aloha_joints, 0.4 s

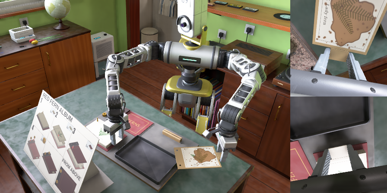R joints 96 28 -105 53 -78 83 -43, 591 -244 882, 0 0 -100, 92 -39 0, 39. L joints 107 18 -124 46 -58 82 -50, 603 211 926, 0 0 -100, -95 -33 0, 39. Torso joints 340. Base. Camera 1417 113 1718, -80 -22 -56, -27 96 1
[1.860, 0.311, -2.165, 0.799, -1.019, 1.428, -0.874, 0.35, 1.679, 0.488, -1.833, 0.933, -1.363, 1.456, -0.750, 0.35, 0.340, 0.000, 0.000, 0.000]

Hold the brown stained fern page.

[1.860, 0.312, -2.164, 0.800, -1.018, 1.427, -0.874, 0.28, 1.679, 0.487, -1.833, 0.933, -1.364, 1.457, -0.749, 0.54, 0.340, 0.000, 0.000, 0.000]
